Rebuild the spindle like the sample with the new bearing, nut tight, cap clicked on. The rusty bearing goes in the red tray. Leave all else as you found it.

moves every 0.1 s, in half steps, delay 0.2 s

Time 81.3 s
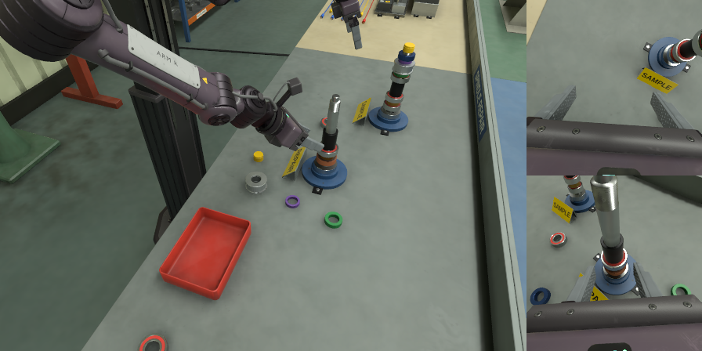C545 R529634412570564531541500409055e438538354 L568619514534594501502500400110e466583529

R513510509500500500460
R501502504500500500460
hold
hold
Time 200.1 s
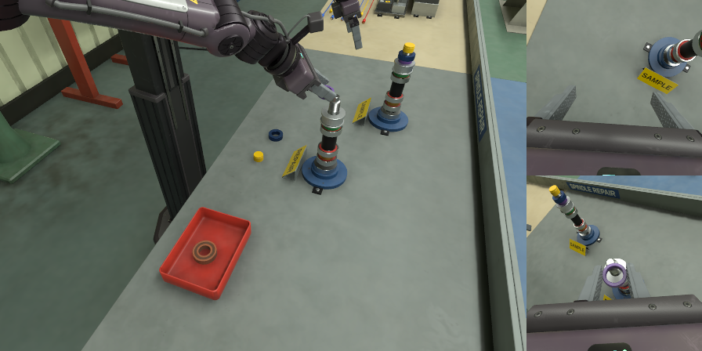C545 R532600412570565530527515405034e425526350 L568619514534594501502500400110e466583529

R515508517488488493500
hold
R496498501
R498498500500500500500
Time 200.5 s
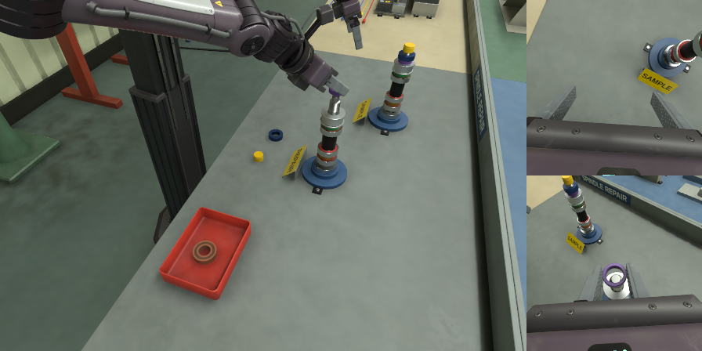C545 R538602416570564531541500409034e434529350 L568619514534594501502500400110e466583529

hold
R500500502
R500512500
R498524500
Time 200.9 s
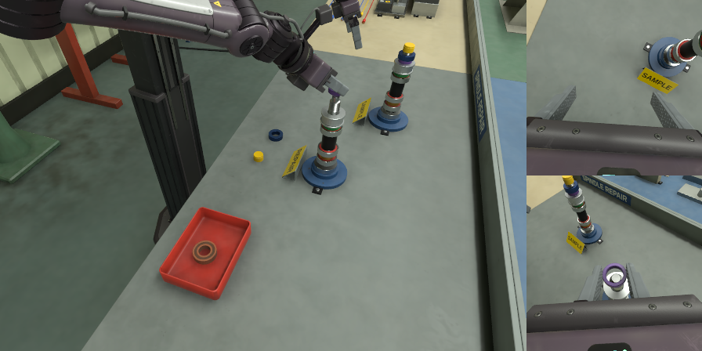C545 R538602416570564531541500409034e434529350 L568619514534594501502500400110e466583529

R498528500
R498528500
R496532501
R497534503
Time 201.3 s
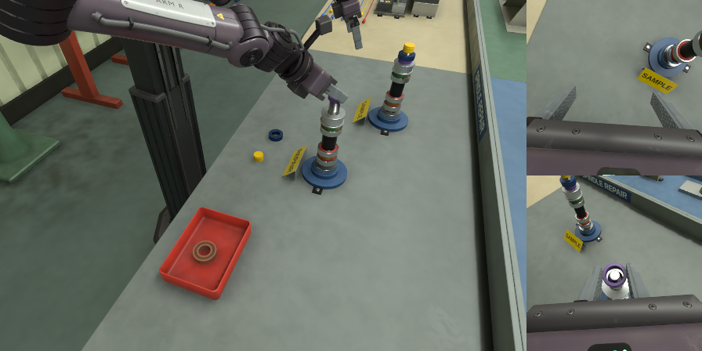C545 R538606416570564531541500409034e435531351 L568619514534594501502500400110e466583529

R499530502
R500520500500500500521
R498512500
R499504502
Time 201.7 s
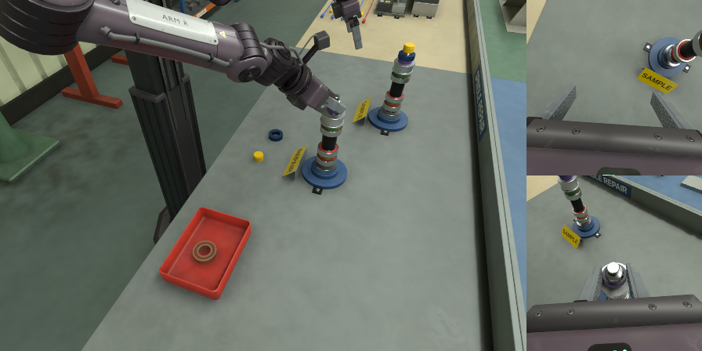C545 R538614416570564531541500409034e436534352 L568619514534594501502500400110e466583529

hold
hold
hold
hold
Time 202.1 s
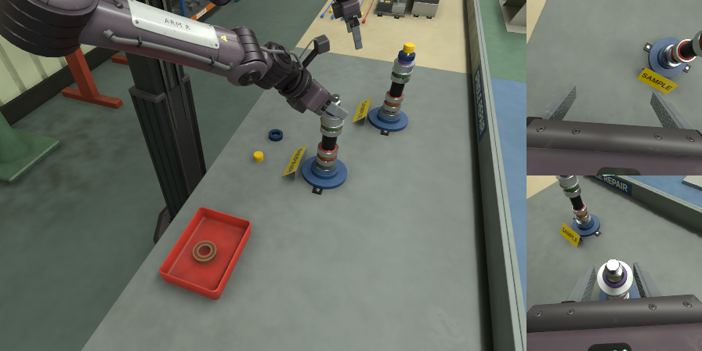C545 R538615416570564531541500409055e436535353 L568619514534594501502500400110e466583529

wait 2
R478498493496494507508
R453498485493488512500
R429506489490482519500
R416520501486476524500
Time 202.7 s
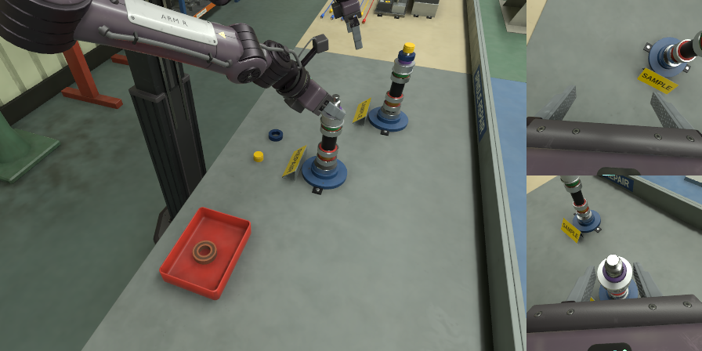C545 R537615415568566532543500410055e436534352 L568619514534594501502500400110e466583529

R424538526476470529500e531486498
R442554548471466530500
R460562562470468528500
R471566571473472523500
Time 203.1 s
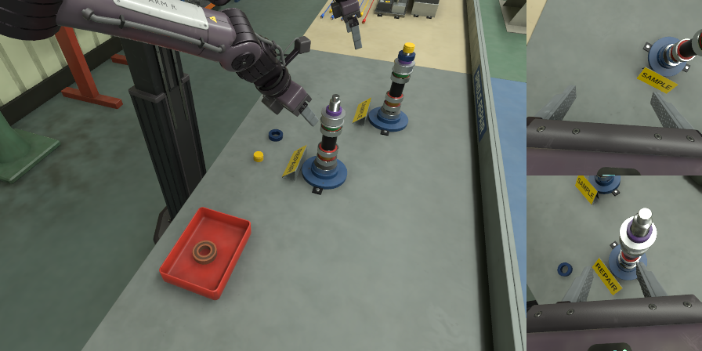C545 R519621417546582533561497421063e434529350 L567619514534594501502500400110e466583529

R474566577474476521500
R474566575474476521500
R473564573476476520500
R473564571476476520500
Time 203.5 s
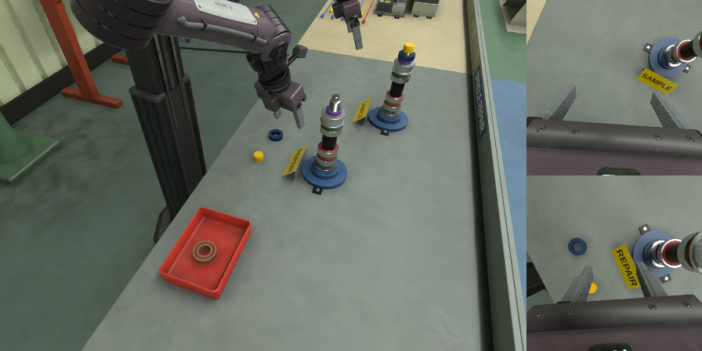C545 R513636433524595522577495436063e456536358 L568619514534594501502500400110e467583530

R475564570476476519500
R478558568478476518500
R482544552483482515500
R486528535490488509500
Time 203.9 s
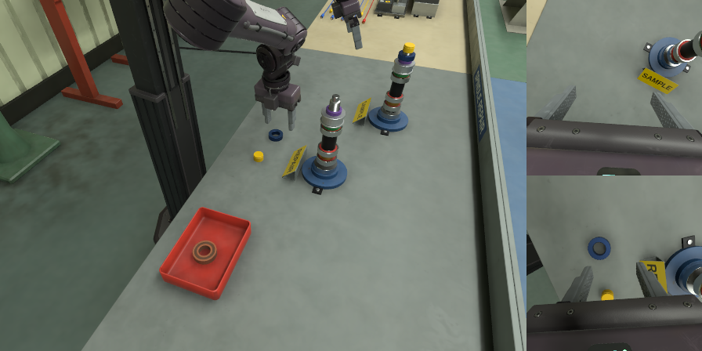C545 R507651448506600507588498452063e476546378 L568619515534594501502500400110e466583530

R490514517495494503500
hold
hold
hold
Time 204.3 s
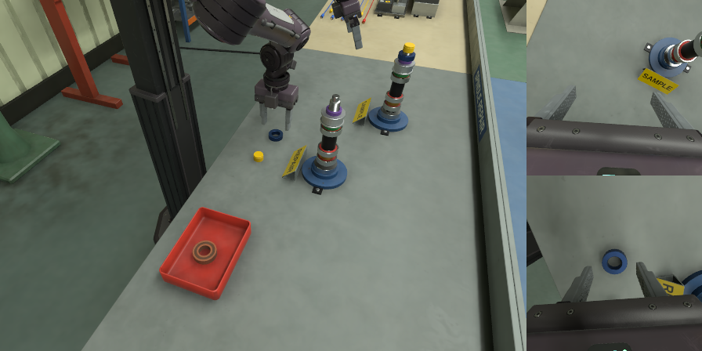C545 R505656455500600499591500459063e483551393 L568619515534594501502500400110e466583530

hold
hold
hold
R497500497
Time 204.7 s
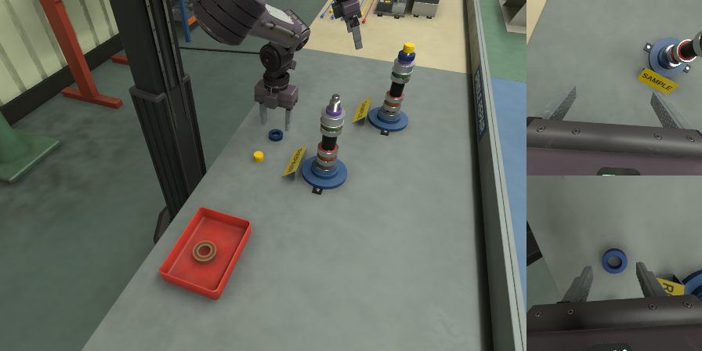C545 R505656455500600500591500459063e483551393 L568619515534594501502500400110e466583530

hold
hold
hold
R498498500
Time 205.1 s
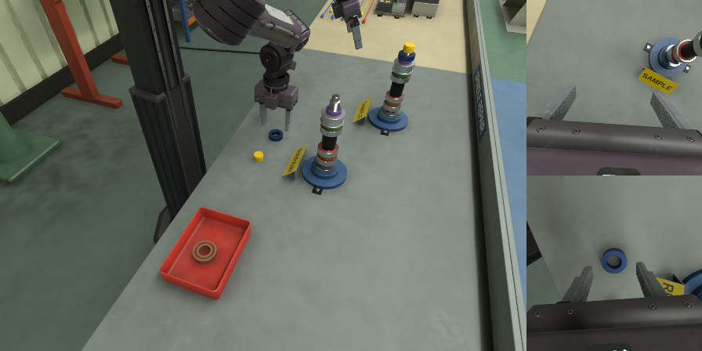C545 R505657454500600500591500459063e483551393 L568619515534594501502500400110e466583530

R498510500
R498532500
R498542499
R498536499
R498524500500500500460
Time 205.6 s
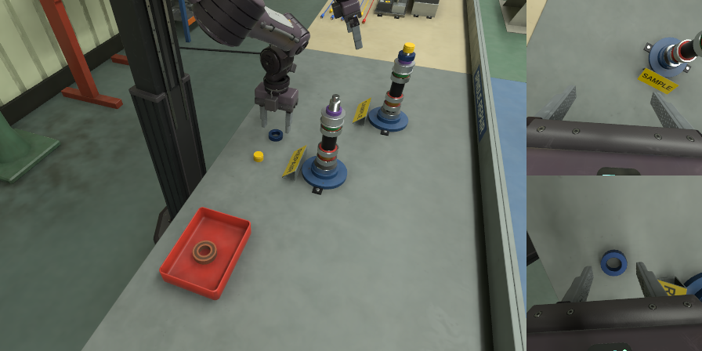C545 R505660454500600500591500459063e483553394 L568619515534594501502500400110e466583530

R496512501500500500460
R498502499500500500460
hold
hold
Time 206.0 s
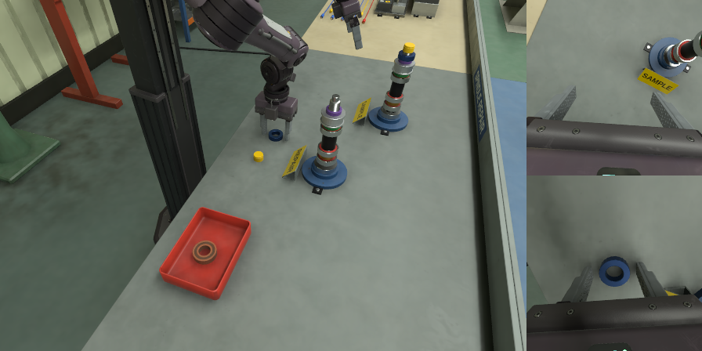C545 R505666455500600500591500459063e482555397 L568619515534594501502500400110e466583530

R498498499500500500460
R498500500500500500460
R498500500502500500490
R498500500502500500490
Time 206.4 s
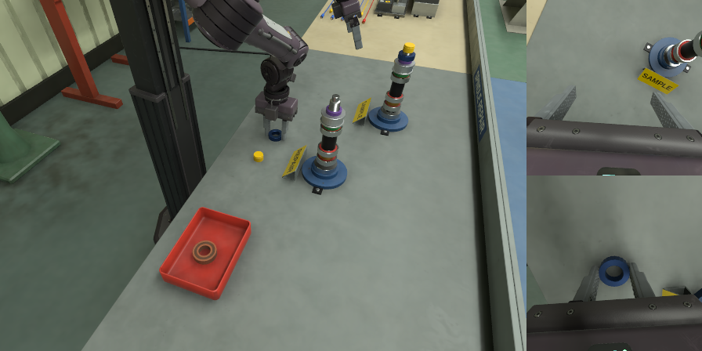C545 R505666454500600499591500459042e482555397 L568619515534594501502500400110e466583530

R498500499500500500490
hold
hold
hold
